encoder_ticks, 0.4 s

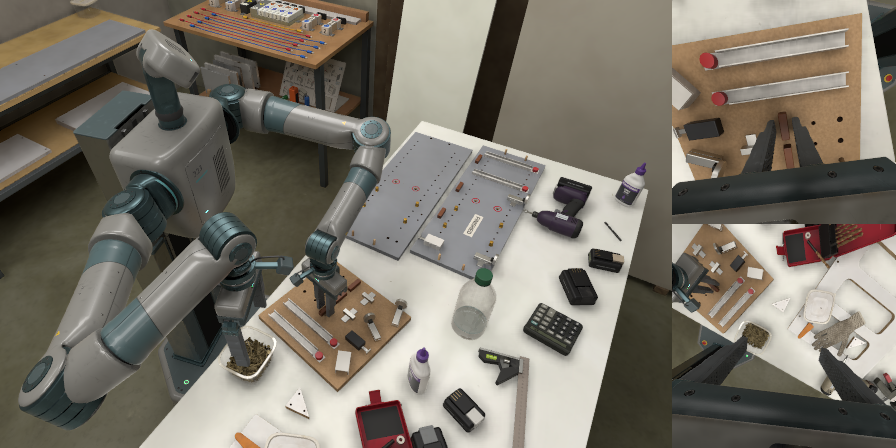R joints 103 71 -70 123 -68 114 -133, 425 -399 1165, 0 0 -100, 18 -98 0, 122. L joints 89 2 -110 104 84 -71 -14, 463 -94 834, 0 0 -100, -89 46 0, 28. Torso joints 712. Base. Camera 750 -828 1971, -23 67 -71, 95 30 -2
3225,2855,1246,3446,1278,3347,538,122,3057,2073,800,3228,3001,1241,1885,28,712,0,0,2048

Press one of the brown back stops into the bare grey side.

3225,2855,1246,3446,1278,3347,538,122,3060,2074,803,3230,3005,1239,1885,0,712,0,0,2048
